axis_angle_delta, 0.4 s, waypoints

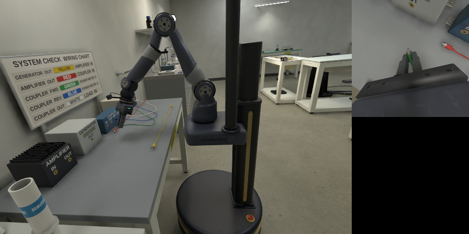R 513 129 83, 31 32 -90, 70 -71 -1, 13. Base. Camera 80 922 444, 15 -91 -38, -99 -11 -10

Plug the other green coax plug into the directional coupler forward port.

position: 3.4 -7.7 -0.4; rotation: -0.01 0.02 -1.00 27.2; gripper: 0.0
base: 0.0 0.0 0.0
